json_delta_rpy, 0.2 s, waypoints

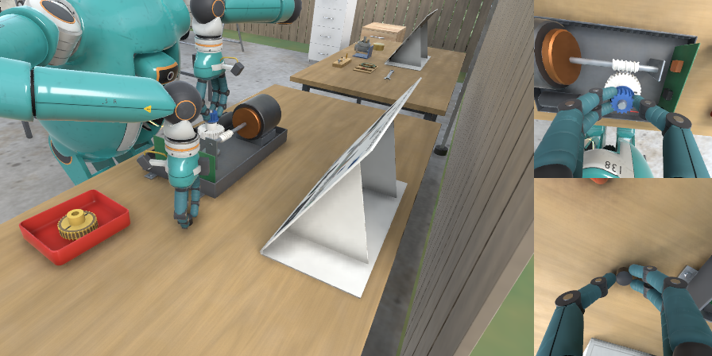R 449 -298 820, 0 0 -100, -42 91 0, 18, tips 0 -18 145, 12 16 147, -12 18 146. L 353 -60 936, 1 2 -100, 0 -100 -2, 19, tips 0 19 145, 12 -16 146, -12 -18 146. Base. Camera 810 -751 1272, -33 78 -53, 90 43 7

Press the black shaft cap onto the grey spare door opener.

{"right": {"position": {"x": -0.6, "y": 0.0, "z": -0.6}, "grip": 0.09, "thumb": {"thumb_x": 0.0, "thumb_y": 1.5, "thumb_z": 0.0}, "index": {"index_x": 0.0, "index_y": -3.9, "index_z": -0.1}, "middle": {"middle_x": 0.0, "middle_y": -4.0, "middle_z": 0.0}}, "left": {"position": {"x": -0.1, "y": -0.1, "z": -7.3}, "grip": 0.03, "thumb": {"thumb_x": 0.0, "thumb_y": -23.3, "thumb_z": -10.5}, "index": {"index_x": 0.0, "index_y": 16.0, "index_z": -7.0}, "middle": {"middle_x": 0.0, "middle_y": 20.6, "middle_z": -8.6}}, "base": {"forward": -0.1, "left": 0.2, "turn_left": 0.0}}
